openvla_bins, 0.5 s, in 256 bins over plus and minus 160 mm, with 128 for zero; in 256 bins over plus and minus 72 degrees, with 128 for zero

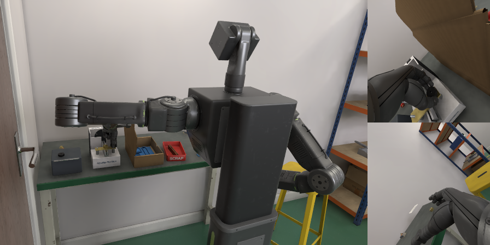R 282 137 1343, -64 -36 68, 77 -20 61, 81, tips 13 -10 103, 18 89 104, 3 90 105, -11 90 102, -24 88 86. L -332 101 1267, -8 94 34, 24 35 -90, 22, tips 13 -21 104, 20 -56 105, 6 -55 106, -8 -33 55, -18 -33 50. Base. Camera 653, 8 -94 -34

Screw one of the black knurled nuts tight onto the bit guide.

128 128 128 128 128 128 255 128 128 128 128 128 128 128 128 128 128 128 128 128 128 128 128 129 128 122 186 149 5 130 108 120 127 138 125 127 138 123 128 128 126 129 128 126 128 128 128
